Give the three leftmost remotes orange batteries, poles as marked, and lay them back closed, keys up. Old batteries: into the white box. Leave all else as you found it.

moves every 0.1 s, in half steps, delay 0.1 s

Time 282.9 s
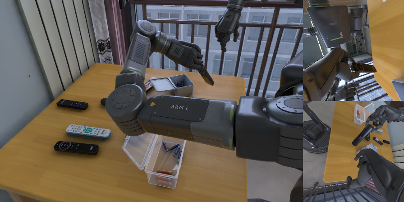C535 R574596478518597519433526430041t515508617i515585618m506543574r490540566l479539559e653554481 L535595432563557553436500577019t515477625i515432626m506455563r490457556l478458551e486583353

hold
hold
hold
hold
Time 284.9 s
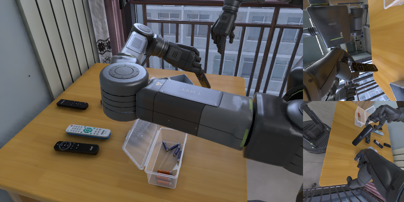C535 R572596477517597519434526429041t515508617i515585618m506543574r490540566l479539559e653554481 L534595431562557554435500576019t515477625i515432626m506455563r490457556l478458551e484564350

L497526495
L493554494e497552497
L485566488496498505500t501481495e495568495
L477552479491498510500e496556491
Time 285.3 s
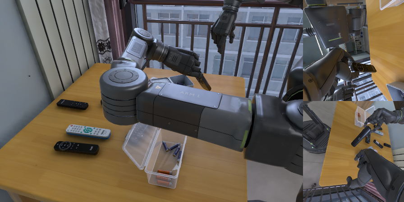C535 R572596477517597519434526429041t515508617i515585618m506543574r490540566l479539559e653555481 L533603430562557554434500576019t514477625i515432626m506455563r490457556l478458551e484572349

L467540468485500517500e497538489
L459536460482500522500e497528487
L455540459481500524500e498522485
L455548459484500520500
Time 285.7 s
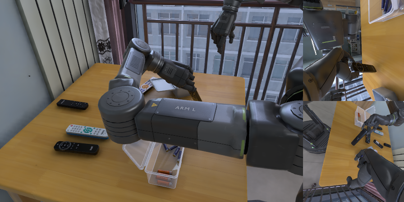C535 R572596477517597519434526429041t515508617i515585618m506543574r490540566l479539559e653555481 L527611425555568548434500575019t514477624i515431626m506455563r490457556l478458551e483577347

L460558464491500512500
L465564468
L474568474
L481564480e501526490
